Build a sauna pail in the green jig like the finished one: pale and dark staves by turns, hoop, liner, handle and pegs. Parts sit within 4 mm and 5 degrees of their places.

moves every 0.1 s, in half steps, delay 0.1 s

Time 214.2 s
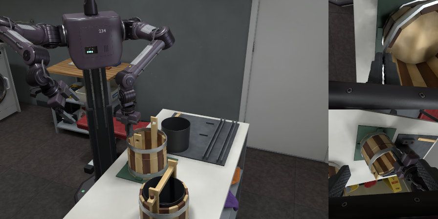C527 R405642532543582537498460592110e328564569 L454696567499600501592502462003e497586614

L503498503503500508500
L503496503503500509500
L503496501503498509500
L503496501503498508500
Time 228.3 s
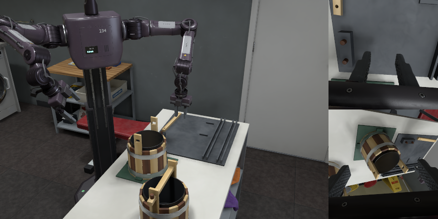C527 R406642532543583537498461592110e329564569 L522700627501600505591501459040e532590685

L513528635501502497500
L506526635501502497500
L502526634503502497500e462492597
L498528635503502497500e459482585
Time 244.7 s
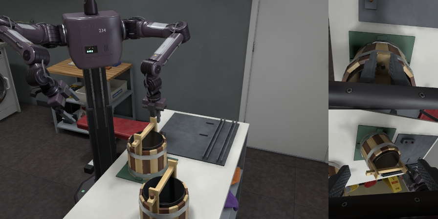C527 R405642532543582537498461592110e328564569 L487685584505599510592500462019e518584634

L502498506
hold
hold
L499500503500500500511
hold
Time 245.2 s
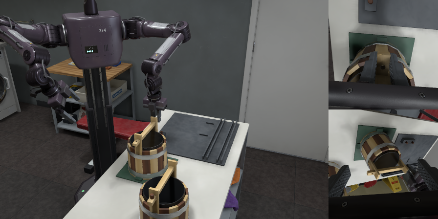C527 R405642532543582537498460592110e329564569 L488685585505599510592500462019e519584635

hold
hold
hold
L501498502
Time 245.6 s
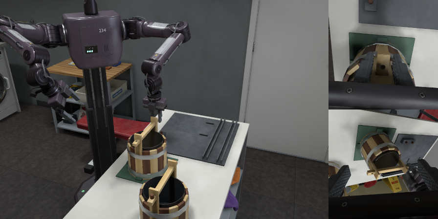C527 R405642532543582537498461592110e329564569 L487685585504599510592500462030e519584635

L501496502
L501482502e494478494
L499462503e492460494
L494440496498500501500e494454500
L490428482496500501500e485446494
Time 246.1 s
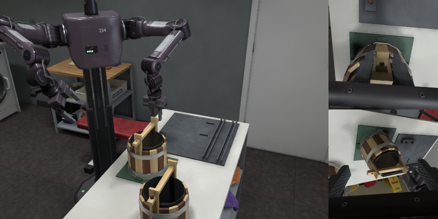C527 R406642532543582537498460592110e329564569 L487680584504599510592500462030e518577636

L481444460492500503500e477460480
L472476440491500505500
L473524437491500505500
L479562448491500505500
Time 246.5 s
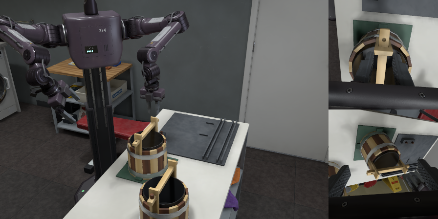C527 R405642532543583536498461592110e329564569 L484670576502600505592500462030e515572633

L489578472492500503500
L495578491
L498558501
L499534504
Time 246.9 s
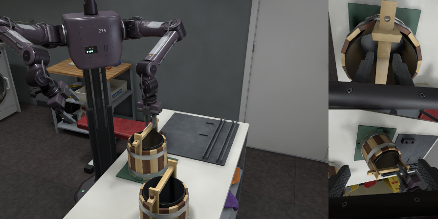C527 R405642532543582537498460592110e328564569 L480686568500600501592500462030e511581626

L501514504
hold
hold
hold
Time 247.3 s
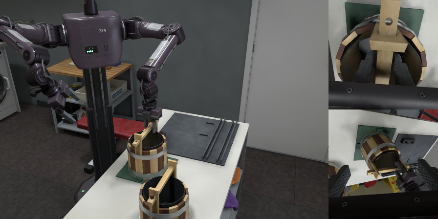C527 R405642532543582537498461592110e328564569 L480690568500600500592500462030e511584625

L500516506
L501532510
L506528517
L507514521
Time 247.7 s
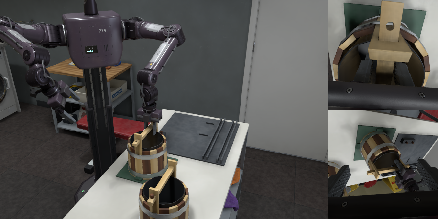C527 R405642532543582537498460592110e328564569 L481695569500600500592500462030e511586625

L506504519
L505500515
hold
hold
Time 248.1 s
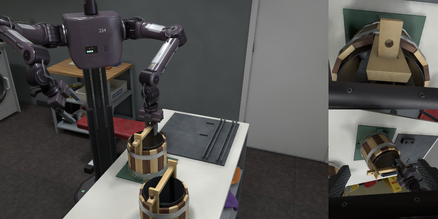C527 R405642532543582537498461592110e328564569 L482696572500600500592500462030e513587627

hold
L496490493
L492480484
L494468487
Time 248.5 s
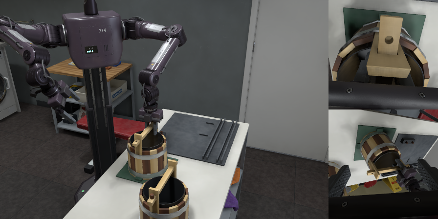C527 R405642532543582537498460592110e328564569 L481695571500600500592500462030e512587627

L497454499
L501422508
L504398518500500500503e514446525
L507410540e523448539
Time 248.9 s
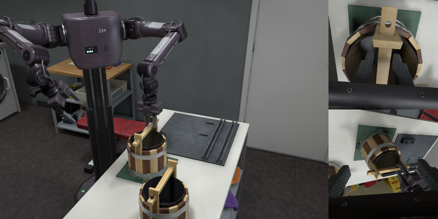C527 R405642532543582537498460592110e328564569 L481681570500600500592500462030e513582628

L512444563
L518496587
L523540602501500502503
L522570606501500502503
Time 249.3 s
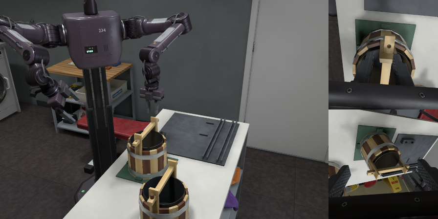C527 R405642532543582537498460592110e328564569 L484674585500600500592499462030e521575640

L521582601500500500503
L517588596500500500503
L515590592e521552556
Re509504495 L517592591e516562562
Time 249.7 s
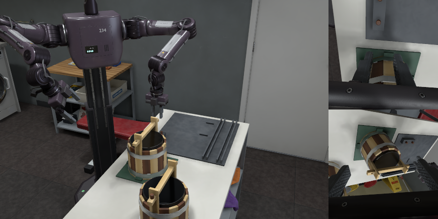C527 R406642532543582537498461592110e329564569 L489692607500600500592500462033e528584655

L517592589e509556558
L515586577e506544549
L512576561e501538534
L507556535e498528513
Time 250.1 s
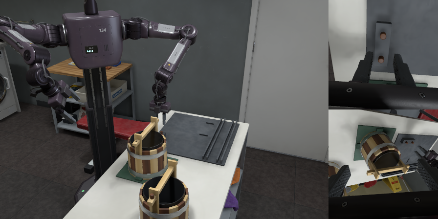C527 R406642532543583537498461592110e329564569 L492712624500600500592500462033e531596668

L502536514
L499516503
hold
hold
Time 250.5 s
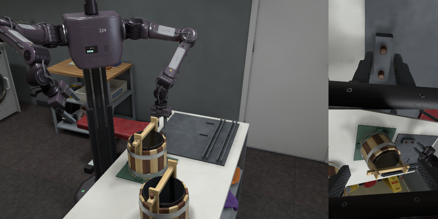C527 R406642532543583537498460592110e329564569 L493719627500600500592500462033e531600670

hold
L499518504
L499540504
L501544504
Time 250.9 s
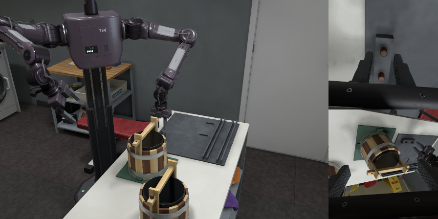C527 R405642532543583536498461592110e329564569 L493722628500600500593500462033e531601669

L501536504
L499522504
hold
hold
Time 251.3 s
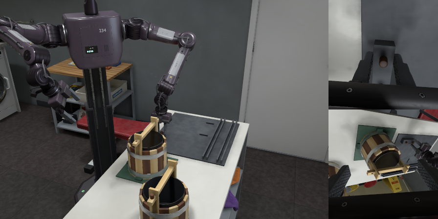C527 R406642532543583537498460592110e329564569 L493729628500600500592500462033e529605666

L498496501500500500467
hold
hold
L501500502
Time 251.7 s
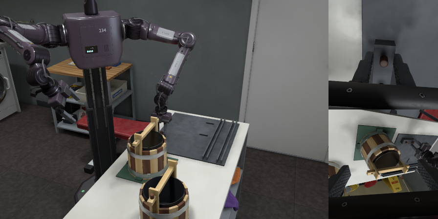C527 R406642532543583537498461592110e329564569 L493729628500600500592500462033e529605666

hold
hold
hold
hold
hold
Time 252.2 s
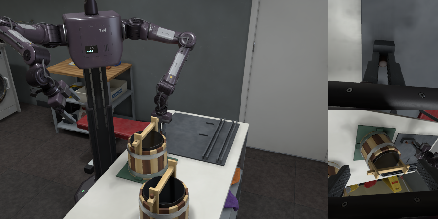C527 R406642532543583537498461592110e329564569 L493729628500600500592500462013e529605666

hold
R516506511498506494460 L498478501
R537516522494514489460 L497454499
R557528534491524480460 L496422487
R577534542491532472460e444564510 L494396468
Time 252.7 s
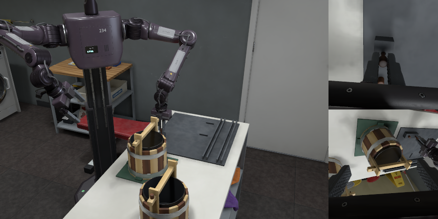C527 R412645535550581531502463593101e325568569 L493722627500600500592500462013e530602669

R588536545491536467460e459564509 L492386450
R593536545494536464460e472562505 L490388438
R593536545496534461460 L489390430
R593536545497532459460 L490392423
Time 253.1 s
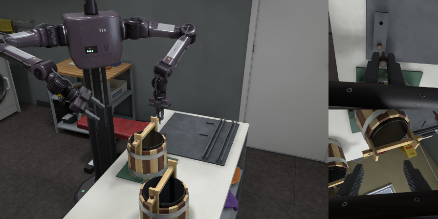C527 R431653545574566511518466592058e315582571 L491698616500600500592500462013e531594669

R592536548499530458460 L489394422
R588532549501528458464e536580488 L487396422e484442434
R585534546501524460500e553584487 L486400425e474414427
R583536542502520461500e567594493 L488408426e465404433
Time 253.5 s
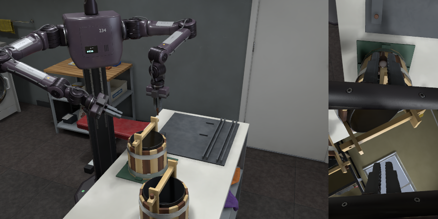C527 R451661554591541493526459587000e318598570 L489675598500600500592500462013e529585658

R583540534501516466500e579596497 L489430436e467426445
R582544526501514472500e586588505 L492458450e471462457
R576546515501508483500 L494500470e483494468
R568544507501504489500 L498534486
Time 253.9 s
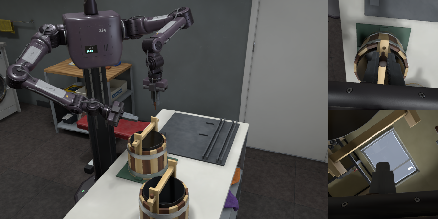C527 R469670560596520483525451583000e334617569 L487662585500600500592500462013e523569647

R543538503 L498542494
R518532503 L496532495
R501516504 L494516500
R497504503 L494504502
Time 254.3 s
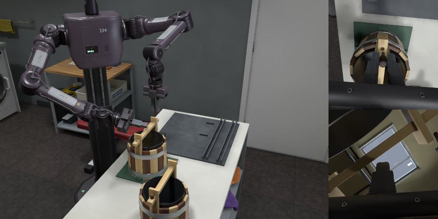C527 R478678560597517482525450583000e345626572 L487671583500600500592501462013e522572643

hold
hold
hold
hold
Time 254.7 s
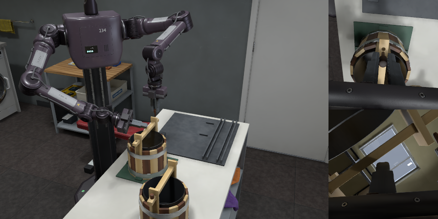C527 R477678560597517481525450583000e345626572 L487671583500600500592500462013e522573642

hold
hold
R499498503
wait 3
R498502501 L498510501
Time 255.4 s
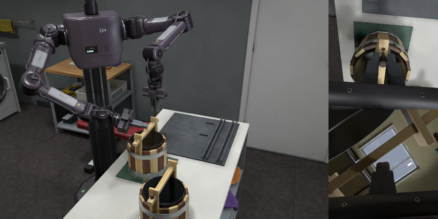C527 R478678560597517481525450583000e345626572 L487671583500600500592500462013e522573642

R496506501 L498518501
L498518501
R499502503 L498516501
L497512503
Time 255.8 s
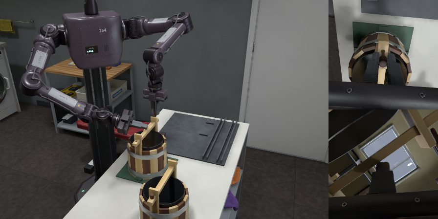C527 R477679560597517481525450583000e346627572 L487674583500600500592500462013e521574642

L497512503
L499516503
L499520503
L499526503
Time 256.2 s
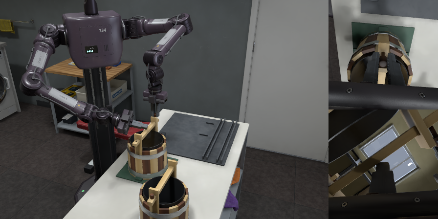C527 R477679560597517481525450583000e346627572 L487677583500600500592500462013e521576641

L499532503
L499532503
L499528503
L499518503
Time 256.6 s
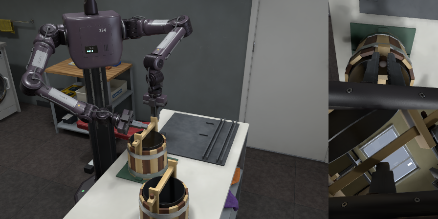C527 R477679560597517481525450583000e346627572 L487682583500600500592500462013e521579639

hold
hold
L499506504
L499500504502500499512e496492495
L499498503
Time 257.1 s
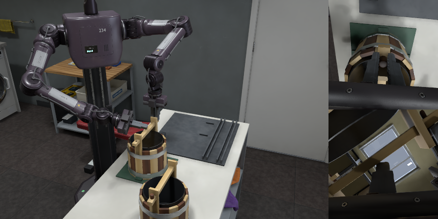C527 R478679560597517481525450583000e346627572 L487682583500600500593500462013e521578639

L499498503500500500500
hold
L499494503
R498494501 L499476503
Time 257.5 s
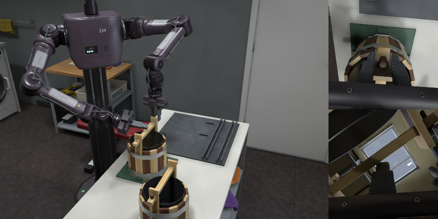C527 R478679560597517482525450583000e346627572 L487682583500600500593500462025e521578639

R498490501 L497456503
R498490501 L498436507500506500500
L498430513500518500508
L499460528500540500500
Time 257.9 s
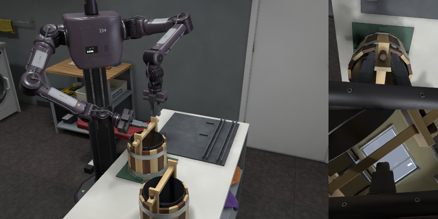C527 R478678560597517482525450583000e345627572 L487671584500600500591500459025e522572644

L499500542500562500500e506490519
L500544552500578500500e507504515
L500574557500588500500e510526511
R498498501 L501594561500592500500e519564519
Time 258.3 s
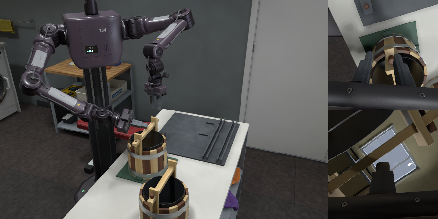C527 R477678560597517482525450583000e345627572 L487672592500600500567500425033e524572648

L501604561500592500500e520578521
L499612561500590500500e514578516
L500616557497586499500e506574517
L499610547497572499500e501568510
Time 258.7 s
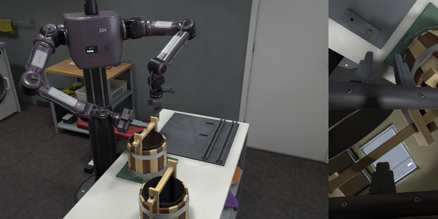C527 R478678560597517481525450583000e345626572 L487695604500600501504501400033e528586652

L499596534500554500500e495564504
L498570520500530500500
L499542509
L498516501498502501500
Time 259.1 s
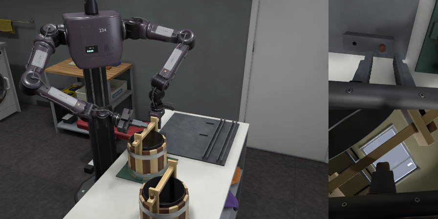C527 R478678560597517481525450583000e345626572 L488718612500600500463500407033e527600654

L496504501
hold
hold
hold
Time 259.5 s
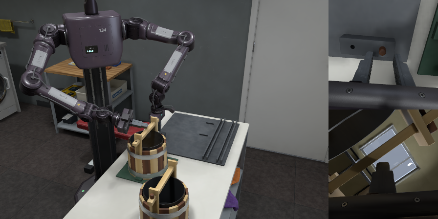C527 R478678560597517482525450583000e345626572 L488719613500600500462500407033e527601654

hold
L497498499
R496498501 L496498499
L496498499
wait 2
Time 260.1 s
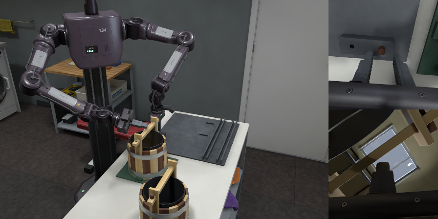C527 R477678560597517482525450583000e345626572 L487719612500600500462500407033e527601653

hold
L499518503
L499538504
L502544506
L501538504
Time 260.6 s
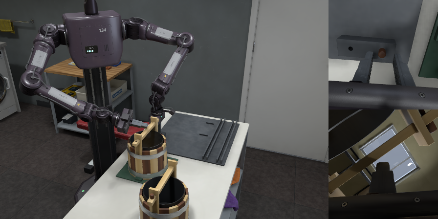C527 R477678560597517482525450583000e345626572 L488724612500600500462500407033e526603652

L499522503
hold
hold
L498496501499500498468
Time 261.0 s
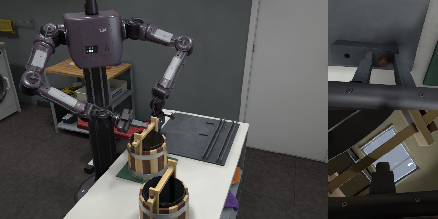C527 R477678560597517482525450583000e345626572 L488729613500600500462500407033e525606651

L498498501
hold
hold
hold
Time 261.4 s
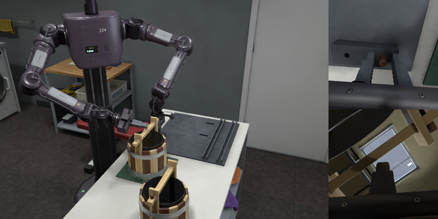C527 R477678560597517482525450583000e345626572 L488729613500600500462500407020e525606651

hold
hold
hold
L499478503
L497456499500502500500
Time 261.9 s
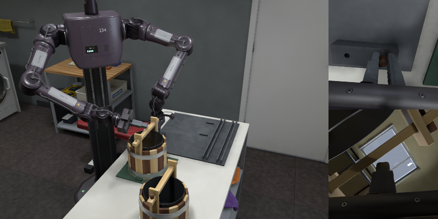C527 R477678560597517482525450583000e345626572 L488729613500600500462500407013e525606651

L493428485500510500500
L488404470500518500500e505450490
L485390454502526499500
L482388445502530499500
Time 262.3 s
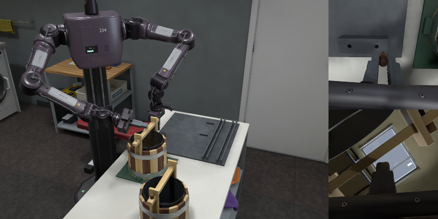C527 R478678560597517482525450583000e345626572 L487711608500600499453499411013e527598653

L480386439502532499500
L481386441500534500500
L481386441500534500500e482440464
L481386441500534500500e477436461
